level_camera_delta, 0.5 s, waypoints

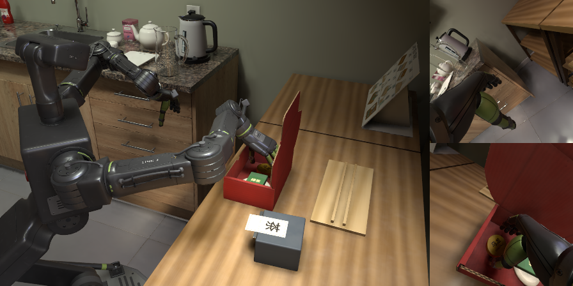R 173 712 1068, 13 98 13, 92 -7 -39, 73, tips 14 3 124, 21 91 126, 4 91 126, -12 91 122, -28 93 108. L -172 680 1338, -3 99 12, -47 9 -88, 94, tips 15 8 124, 21 -101 125, 4 -102 125, -13 -102 122, -27 -98 105. Base. Camera 755, 0 51 86, 100 -1 0

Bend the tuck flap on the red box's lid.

R496438499500500500501t500500500i500501500m500500500r500500500l500500500 L542420480509523485481t501484502i500510501m500507500r500509500l499504502 B500500500
